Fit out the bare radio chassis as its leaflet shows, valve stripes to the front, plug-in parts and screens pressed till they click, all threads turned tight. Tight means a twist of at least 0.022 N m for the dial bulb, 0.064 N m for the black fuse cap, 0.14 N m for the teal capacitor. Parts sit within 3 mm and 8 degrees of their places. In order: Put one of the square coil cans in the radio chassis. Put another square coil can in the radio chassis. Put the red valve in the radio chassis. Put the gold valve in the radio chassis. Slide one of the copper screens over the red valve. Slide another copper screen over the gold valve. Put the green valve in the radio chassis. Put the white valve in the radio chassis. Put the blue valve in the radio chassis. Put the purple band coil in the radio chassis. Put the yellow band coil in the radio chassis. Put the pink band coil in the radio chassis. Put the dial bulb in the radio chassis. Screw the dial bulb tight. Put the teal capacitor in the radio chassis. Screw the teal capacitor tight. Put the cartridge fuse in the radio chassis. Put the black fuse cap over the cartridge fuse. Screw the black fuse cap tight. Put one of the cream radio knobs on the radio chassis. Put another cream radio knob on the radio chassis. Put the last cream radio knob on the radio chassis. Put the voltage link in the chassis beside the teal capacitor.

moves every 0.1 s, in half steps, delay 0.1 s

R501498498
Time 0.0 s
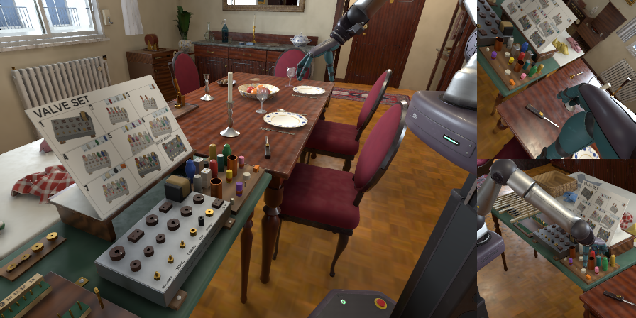C528 R572555499500600500400500502096t515488623i521606624m504606625r487607622l472604602e617450435

B503502495
B511509482
B522517465
B532525449
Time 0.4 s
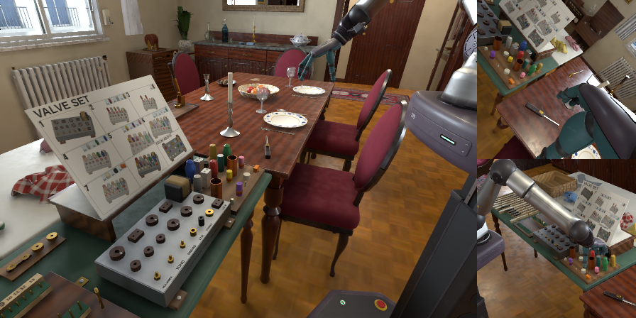C528 R574555500500600500400500505096t515488623i521606624m504606625r487607622l472604602e617450434

B540529438
B544532431
B545532429
B542530433
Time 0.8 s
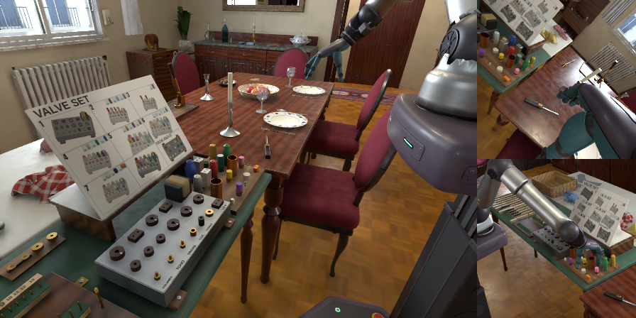C528 R580555496500600500403500523096t515488623i521606624m504606625r487607622l472604602e611450425

B536526443
B526520457
R503500499 B515512474
hold
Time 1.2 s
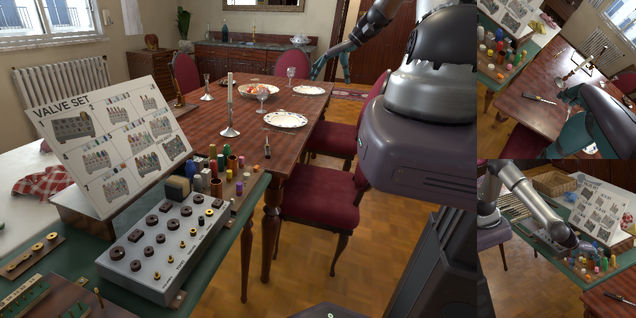C528 R584555494500600500407500537096t515488623i521606624m504606625r487607622l472604602e605450418

hold
hold
hold
hold
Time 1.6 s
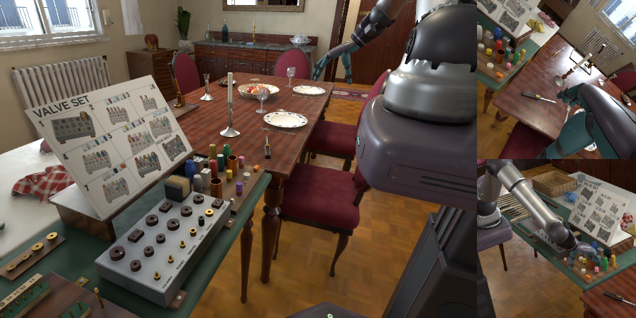C528 R586555494500600500408500538096t515488623i521606624m504606625r487607622l472604602e605450417

hold
hold
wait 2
R499500497
Re503494507
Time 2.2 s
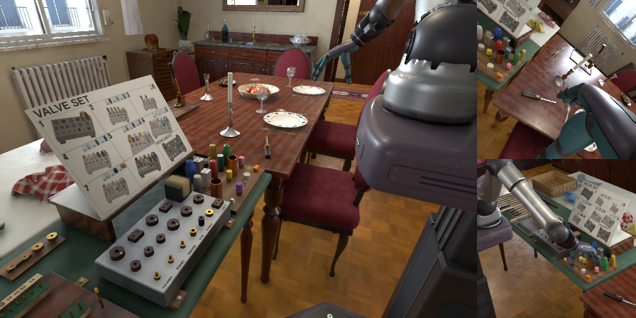C528 R586555494500600500408500538096t515488623i521606624m504606625r487607622l472604602e604450417

Re505488511
Re507484514
Re509482516
Re509478518
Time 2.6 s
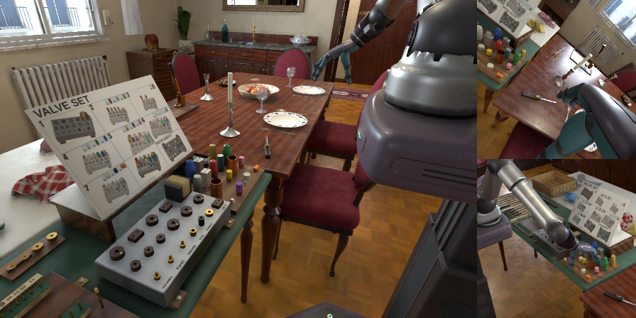C528 R585555494500600500408500538096t515488623i521606624m504606625r487607622l472604602e605449419

Re510476521
Re511474522
Re513476523
Re513476523
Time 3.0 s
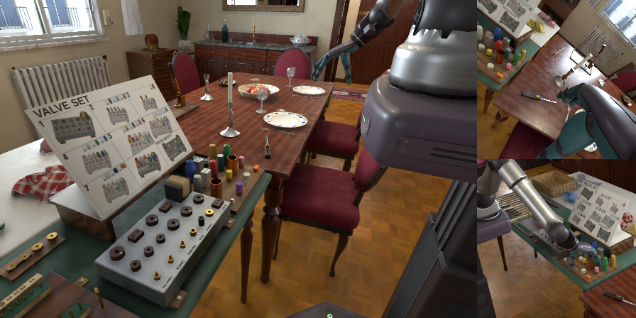C528 R585555494500600500407500538096t515488623i521606624m504606625r487607622l472604602e606445422

Re511478522
Re511480519
Re510482517
Re509484516
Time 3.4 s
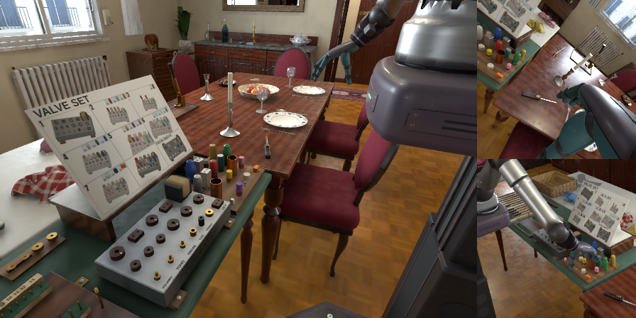C528 R586555494500600500408500538096t515488623i521606624m504606625r487607622l472604602e608441425

Re507486512
R499496497
Re504494505
hold
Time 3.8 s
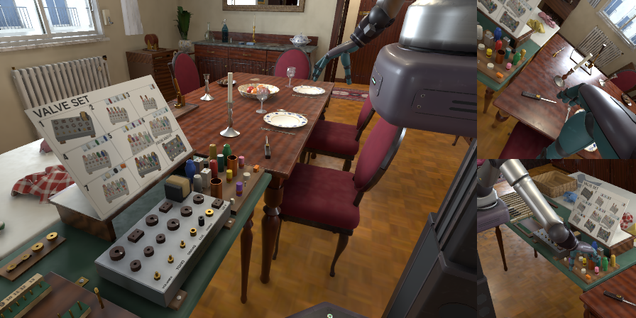C528 R586555494500600500408500538096t515488623i521606624m504606625r487607622l472604602e610439428

hold
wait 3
Ri501500500r500494501l500499500
Ri502500500m501500500r500467498l502482507
Rm502500500r502439474l505451500
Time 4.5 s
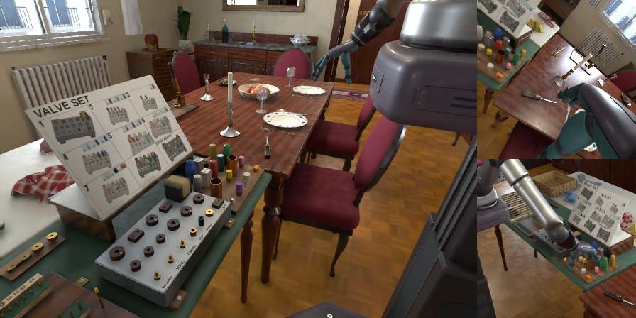C528 R586555494500600500408500538096t515488623i521606624m504606625r487605622l472604603e610438428

Rm502500500r502447453l507439474
Ri501500500r504473453l505459452
Rl503486463
Rr500499492l500500483
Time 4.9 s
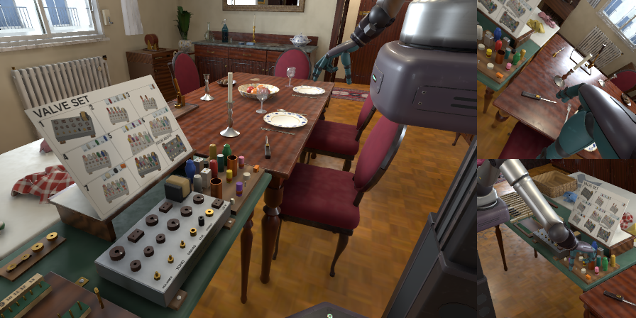C528 R586555494500600500408500538096t515488623i523606624m506606625r490541578l478538578e610438428

Rr500500498
R499500497r500500498l500501497
R498506496499502497500r500500498
R497516493494504494500r500500498
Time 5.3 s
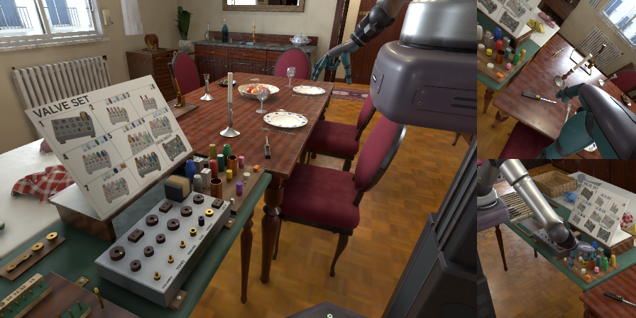C528 R586555494500600500408500538096t515488623i524605624m506606625r490540569l478539561e610438428

R496528488492506487500r500500498
R494542484488510482500l501500500e470508516
R493554478486512474500e462512520
R492564476485516468500e450514524
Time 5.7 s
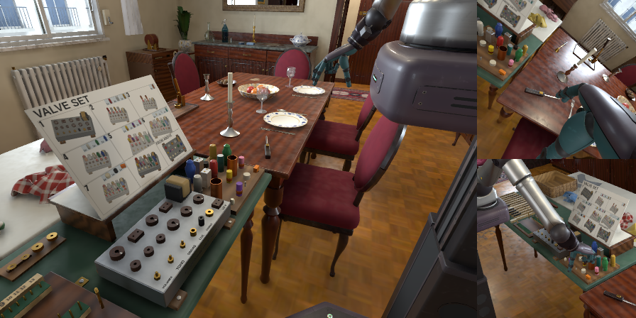C528 R585559493506600496409507541096t515488623i524605624m506606625r490540566l478539560e607439429

R492570476487520465500e434516526
R493572478491522460500e422518527
R492572480498522457500e410520526
R489568488507522454500e399522524
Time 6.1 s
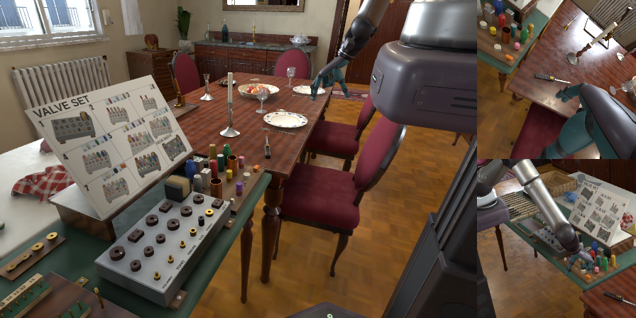C528 R585570489523596486417527549096t515488623i524605624m506606625r490540566l479539560e597442434

R485560494516520455500e390524520
R474552502525518459500e380526513
R463542511532514466500e373528506
R447532517540508476500
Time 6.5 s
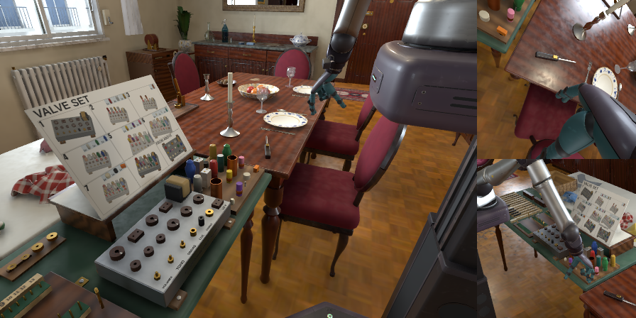C528 R584581487545589488432543560096t515488623i524605624m506606625r490540566l479539560e581446437

R428522521545502487500e362532486
R404512520547494498500e358532474
R385504514545486511500e360532464
R364498502540480522500e363534453
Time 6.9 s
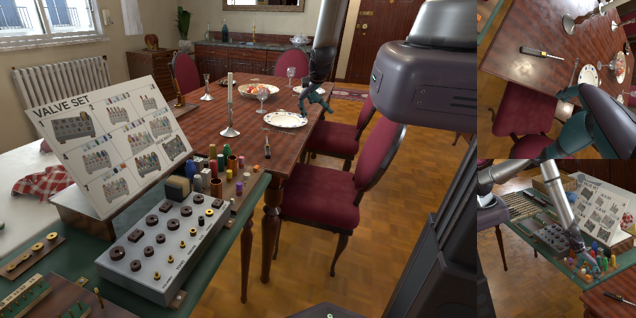C528 R574586492553584506439534571096t515488623i524605624m506606625r490540566l479539560e559451436

R350496486534474532500e367534444
R339494466522470539500e374534436
R338494446511468544500e383534430
R342494427499466545500e393532425
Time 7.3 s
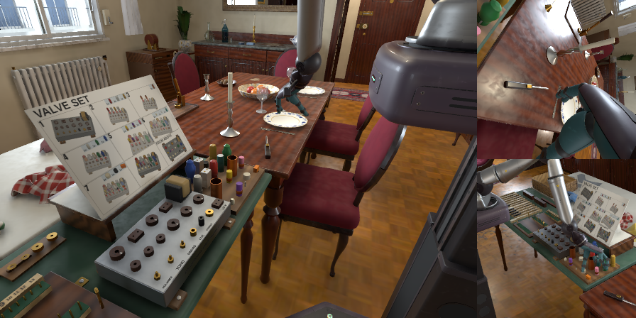C528 R549586492538588530426509567096t515488623i524605624m506606625r490540566l479539560e537456427

R353494410490466544500e405532423
R368492399480468540500e416528424
R386492394474472535500e428526427
R405492395471474529500e439522432
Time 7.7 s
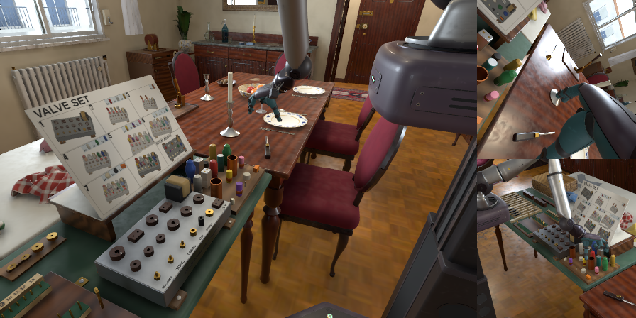C528 R523585479509594532415491551096t515488623i524605624m506606625r490540566l479539560e521461415

R423494400470478523500e451524440
R440492411472480517500e459518446
R455494424475484512500e468516454
R469494443480488508500e477512465
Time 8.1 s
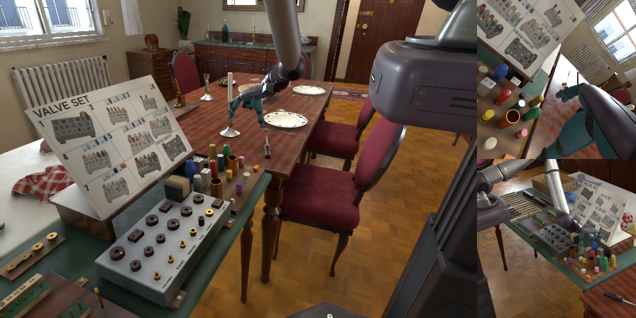C528 R508584461492598516410486541096t515488623i524605624m506606625r490540566l479539560e512464404

R481496460487492505500e486508478
R491498477492496504500e494504491
Re496502495
hold
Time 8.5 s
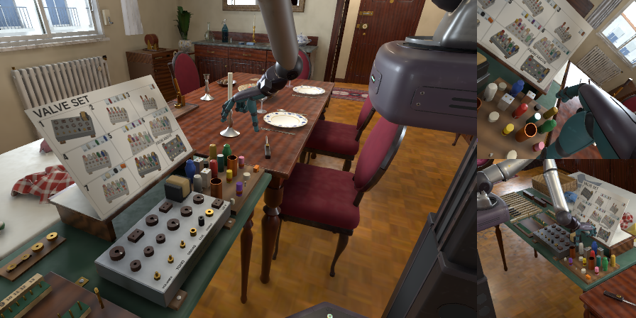C528 R503583453488599506408486537096t515488623i524605624m506606625r490540566l479539560e509466399

R503498499
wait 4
R504498501
hold
hold
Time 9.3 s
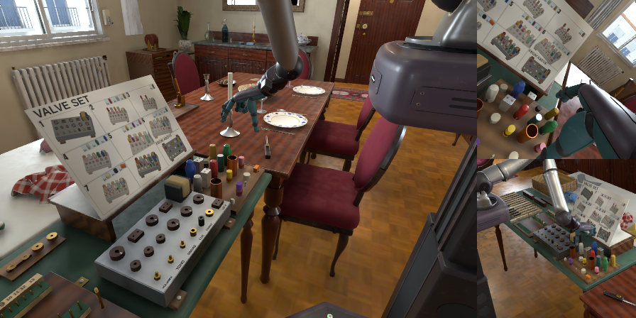C528 R503583453487599505408486537096t515488623i524605624m506606625r490540566l479539560e508466399

hold
R490508493t500502501i500497501m500498500
R476516486t500512501i500485501m500488500
R463526480t500511501m500488500
R460530478t500513500i500490500m500488500
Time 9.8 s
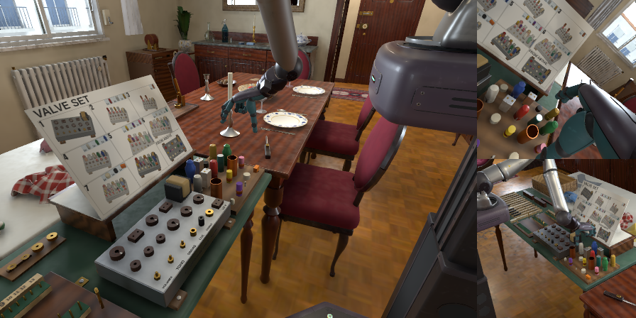C528 R502584452487599505408486537093t515492624i524599626m506602625r490540566l479539560e508467398

R460532478t500512500i500490500m500488500
R460532478t500513500i500489500m500488500
R461532479t500514500i500490500m500488500
R460532478t500511500i500489500m500488500
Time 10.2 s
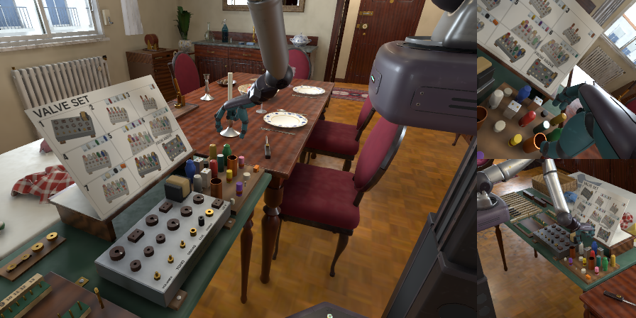C528 R495590449487599505408486537060t515509624i524583626m506585625r490540566l479539560e506470395

R461532479t500509500i500495500m500493500
R461532479t500502500i500495500m500495500
R461534479t500502500m500497500
R460534480t500503499i500496499m500497499
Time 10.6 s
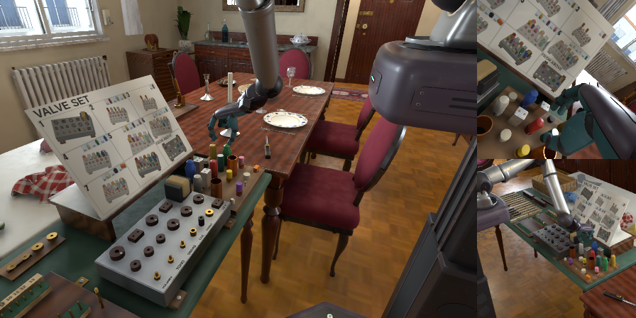C528 R488595445487599505408486537038t515520624i524574626m506574625r490540566l479539560e504473393

R463536480t501515497i499491498m500492498r500500498l500500498e487534479
R465538481t500504499i500497499m500498499r500500499l500500499
R468542483t500497501i500503501m500502501l500500501
R471544485t499493502r500500501l500500501
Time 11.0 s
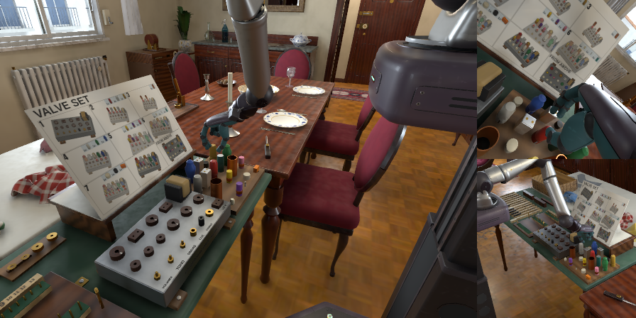C528 R482601442487599505408486537022t516530623i523566624m506568624r490540565l479539559e502478390

R477548487
R481550489
R488552492
R493548496
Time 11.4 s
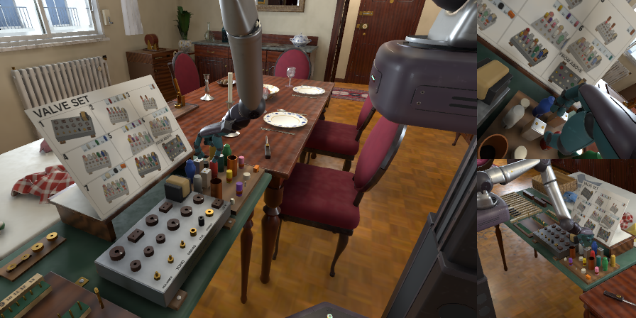C528 R477609439487599505408486537034t515523625i523571626m506571625r490540566l478539560e501485389

R498534496
R501518498
hold
hold
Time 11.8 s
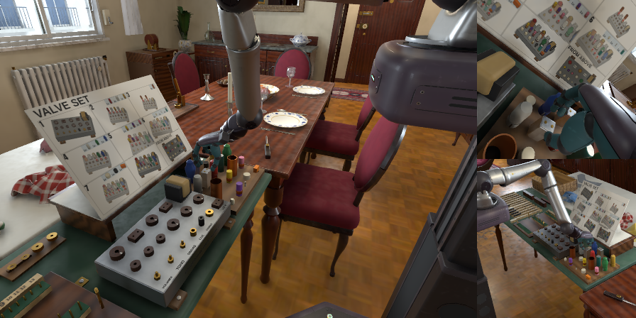C528 R476616439487599505408486537034t515522625i523571626m506571625r490540566l478539560e502491389

hold
R502512501
R501524503
R501534503500502500500
R499530502e503532502
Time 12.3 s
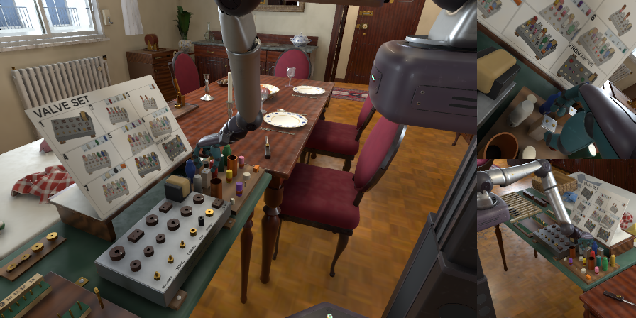C528 R476618439487599505408486537034t515522625i523571626m506571625r490540566l478539560e502493389

R500522500e501524496
hold
hold
hold
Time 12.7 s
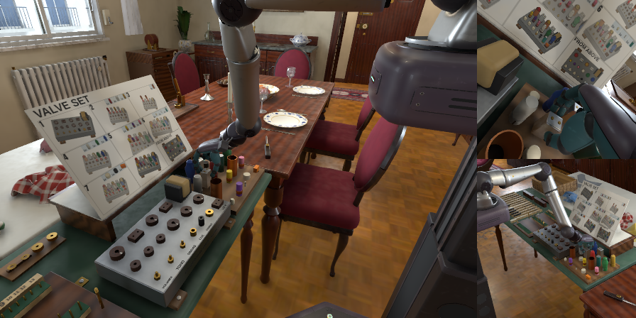C528 R476622439487599505409486538034t515522625i523571626m506571625r490540566l478539560e502497389

Rt500507500i500494500m500495500
hold
Ri500495500m500495500
Rt500505499i500497499m500498499
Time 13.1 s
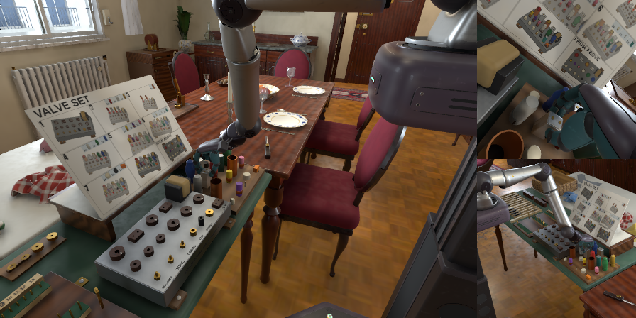C528 R476622439487599505409486538025t515527625i523567626m506567625r490540566l478539560e502497389

Rt501513496i499494498m500495498r500501498l500500498
Rt502519494i499491497m500492497r500500497l501500497
R503496499t502517495r500500497
R503482499t502517495i499490497m500491497r500500497l501501497
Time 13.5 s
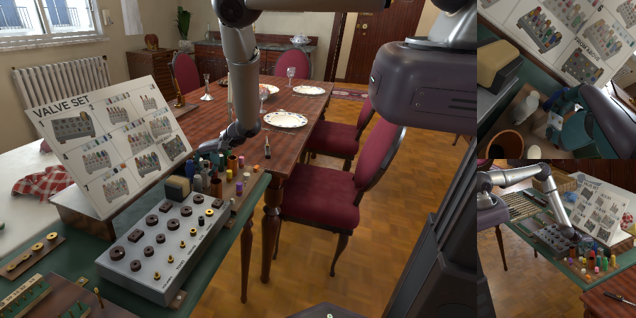C528 R476622439487599505409486538021t515530624i524566625m506566625r490540564l479539557e502497389

R502462501r500500497
R502432501t502516495i499491498m499493498r500500497l500500498
R501406498t502515495i499492498r500500497l500500498
R496386485t501514496i499493498m499494498l500500498e491394470
